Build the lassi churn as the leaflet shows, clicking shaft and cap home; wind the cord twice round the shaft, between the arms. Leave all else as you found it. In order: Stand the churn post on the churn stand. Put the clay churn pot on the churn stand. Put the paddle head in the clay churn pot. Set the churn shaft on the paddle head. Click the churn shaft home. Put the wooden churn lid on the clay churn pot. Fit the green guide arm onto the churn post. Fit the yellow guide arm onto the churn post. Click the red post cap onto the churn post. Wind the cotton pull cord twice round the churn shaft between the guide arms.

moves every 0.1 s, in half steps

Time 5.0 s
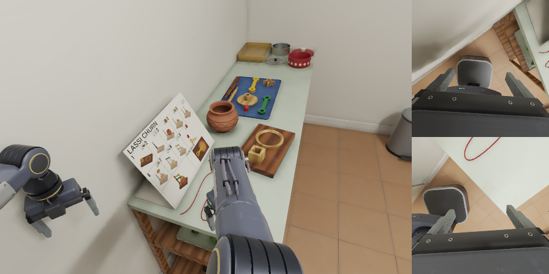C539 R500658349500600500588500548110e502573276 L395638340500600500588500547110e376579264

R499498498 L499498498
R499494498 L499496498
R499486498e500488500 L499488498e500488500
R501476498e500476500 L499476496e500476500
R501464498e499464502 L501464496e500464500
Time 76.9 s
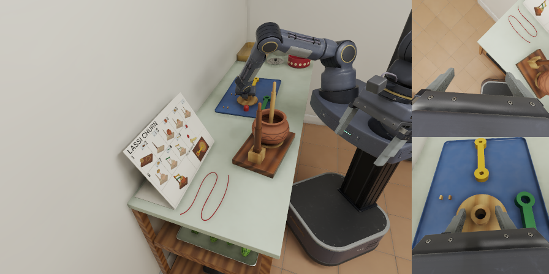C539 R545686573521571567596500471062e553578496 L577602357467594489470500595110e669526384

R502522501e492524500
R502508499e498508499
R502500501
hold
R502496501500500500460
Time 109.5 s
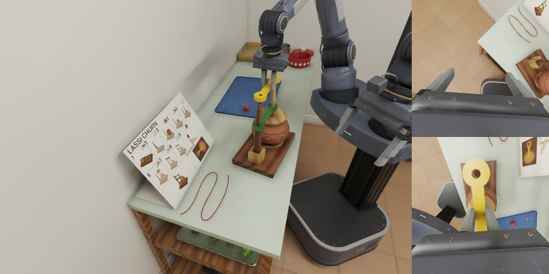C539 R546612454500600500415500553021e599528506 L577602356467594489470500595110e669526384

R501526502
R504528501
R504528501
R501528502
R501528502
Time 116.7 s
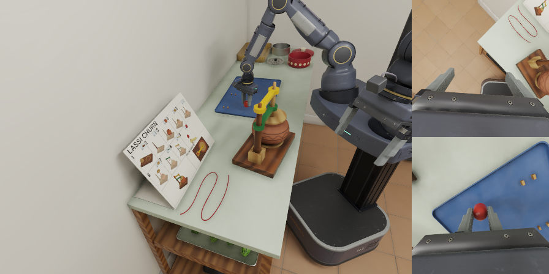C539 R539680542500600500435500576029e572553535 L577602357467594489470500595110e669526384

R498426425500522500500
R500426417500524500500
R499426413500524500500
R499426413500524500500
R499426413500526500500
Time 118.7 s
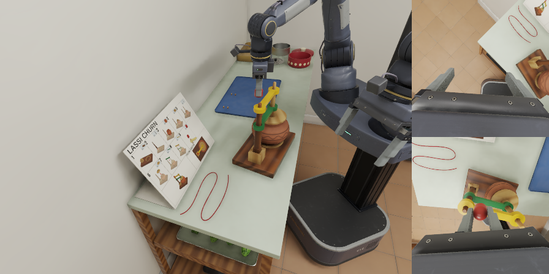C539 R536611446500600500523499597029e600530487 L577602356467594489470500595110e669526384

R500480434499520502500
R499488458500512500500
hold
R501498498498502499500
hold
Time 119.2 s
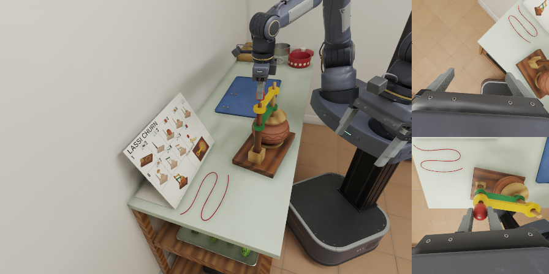C539 R536609438500600500531500595029e599533480 L577602356467594489470500595110e669526384

hold
hold
hold
R500500506
hold
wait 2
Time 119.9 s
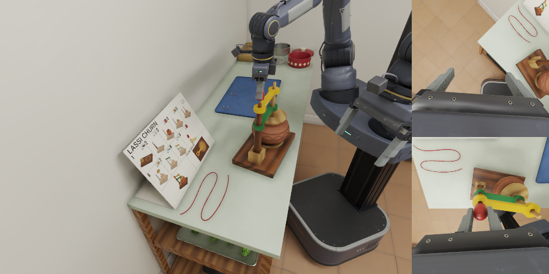C539 R535610439500600500531500595029e599533480 L577602356467594489470500595110e669526384

R504514501
R506528502
R504534501
R501532502499500502500
R501532502
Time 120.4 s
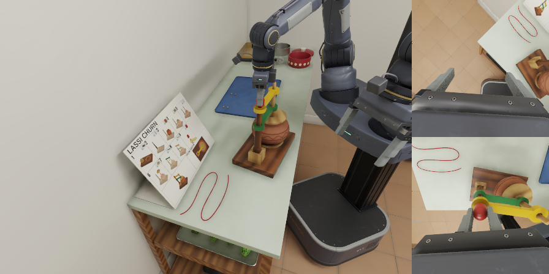C539 R536617439500600500531500595029e598533479 L577602356467594489470500595110e669526384

R501530502
R501530502
R503540505
R503540505
R501526502501500498500
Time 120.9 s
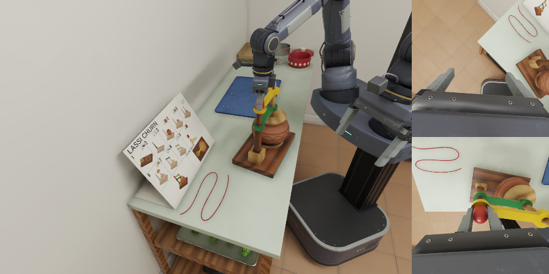C539 R536621438499600500530500595029e597534478 L577602356467594489470500595110e669526384

R503512503
R503506503
R503504505
hold
hold
R503494503
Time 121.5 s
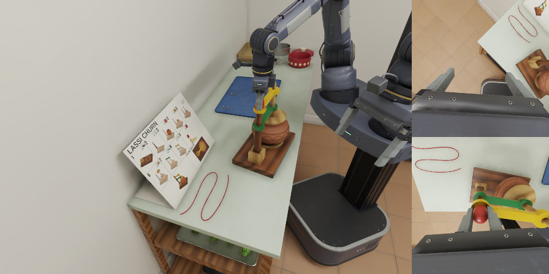C539 R536621438499600500530500595029e598534478 L577602356467594489470500595110e669526384

R503486503
hold
R503488503
hold
hold
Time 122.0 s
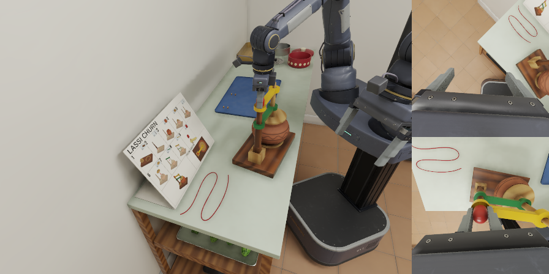C539 R536619439499600500530500595029e598533479 L577602356467594489470500595110e669526384

R501506502
R501516502
R501520502
R503516503
R503518503
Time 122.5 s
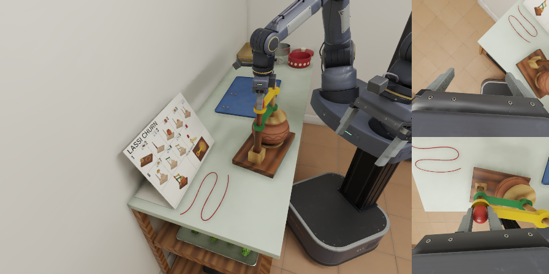C539 R536621438499600500530500595029e597534478 L577602356467594489470500595110e669526384

hold
R501510502
R501504504
hold
R503502503
hold
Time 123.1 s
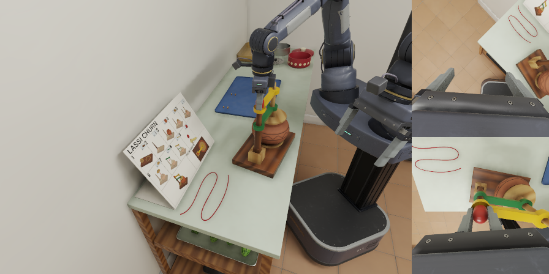C539 R536621438500600500530500595029e597534479 L577602356467594489470500595110e669526384

hold
R501502502500500500516 L488514513499508498460
R501500502 L473532524499516496460
L457550536498526493460
R501498504 L447562541496532493500
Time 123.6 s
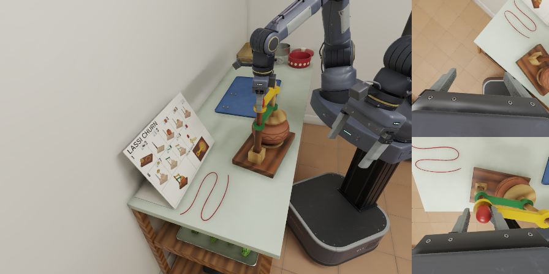C539 R536621438500600500530500595045e598534478 L572609360469595492480502598095e661526383

L439570548496536493460
R501494502 L439572550496536491465
R504478501 L441572548496536491500
R503458505 L439574550496538493500
R500442521499496502500 L439574548496536493500
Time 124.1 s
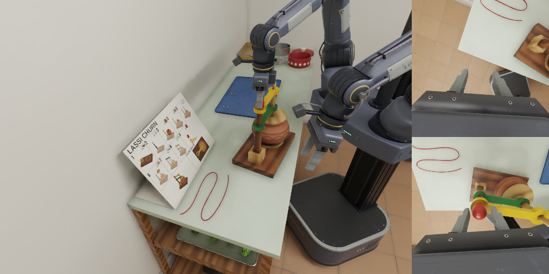C539 R536616439499600500530500595045e599533480 L555628373476597498515506599045e636531382

R497438541500490506500 L439572548496536491500
R495454571501482511500 L439572550496536491500
R494476598500474515500 L439574550496538491500
R493488608500472515500 L441570548496536493500
R493490610500472516500 L439572548496536493500
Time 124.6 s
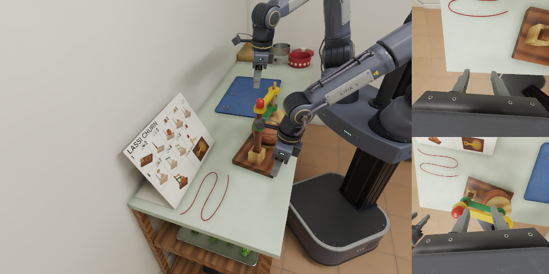C539 R534606458490599499513502599045e605526497 L538648385485599502547506588045e611545383

R491490608502472517500 L440572546496536493500
R491490608502472517500 L440572546496536491500
R493488608502472517500 L438572545496536491500
R493488608500472516500 L438572545496538493500
R494490606500472516500 L440572544496538493500
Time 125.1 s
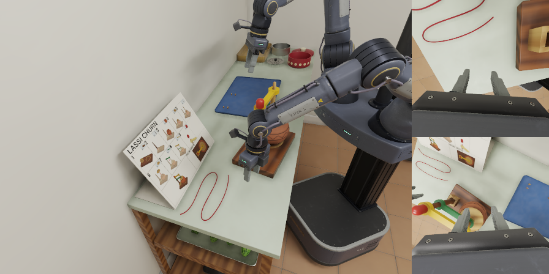C539 R532604484476597495489502599045e615524522 L523666396494600502572503570045e590567389

R494490596502474515500 L446566539496532493500
R496492576503480511500 L458552532497526495500
R498494553502486509500 L469536523499520498500
R501496527501492504500 L483518510
L495506503500502500500
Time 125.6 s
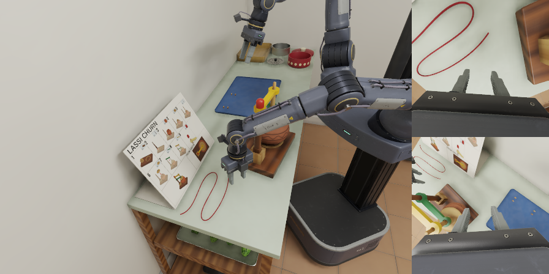C539 R530603505467594490470500595045e621526533 L511681405500600500587500549045e581587397

R502496499500500500500 L501498498
hold
hold
hold
R503498497
R504498495 L505498497
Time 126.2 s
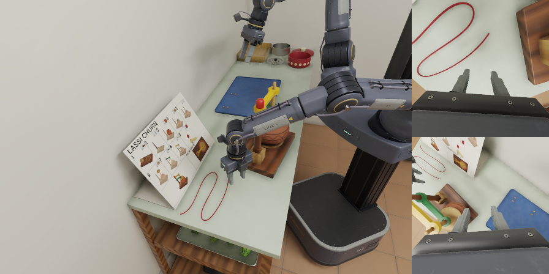C539 R530602505467594490470500595045e621526533 L511681405500600500587500550045e581587397

R505498495
R505498497
hold
hold
B500502498
B500508492
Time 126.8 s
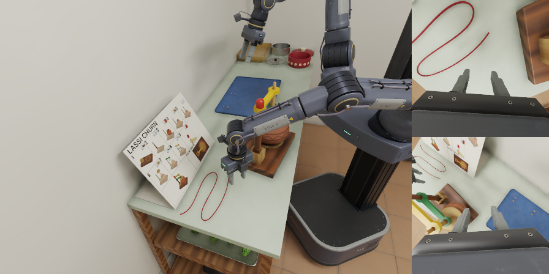C539 R530602504467594490470500595045e621526533 L511681404500600500587500549045e581587396

B500517483
B501527473
B502536464
B502545456
B503553448
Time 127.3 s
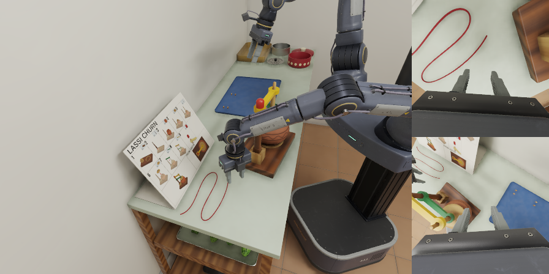C539 R539602503466594493480500598045e633526522 L509681406500600500592500540045e578587390

B504559441
B504563437
B504568432
B505569432
B506570430
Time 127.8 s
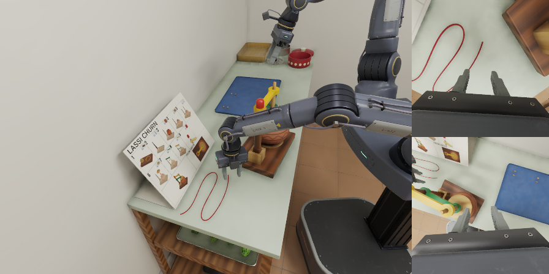C539 R558602497466594501504500600045e653526493 L506680410500600500599500517045e569587378

B505569431
B505568432
B504564436
B504561439
B503553446
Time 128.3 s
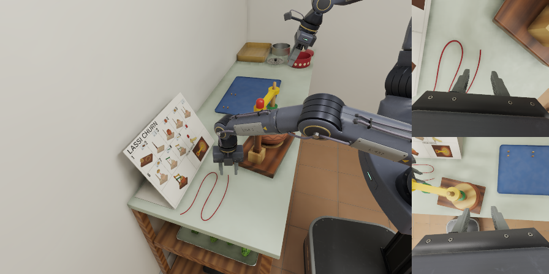C539 R575602486467594510528500596045e667526460 L503681414500600500600500493045e557587369

B503547453
B502539461
B501530470
B500521479
B500511489
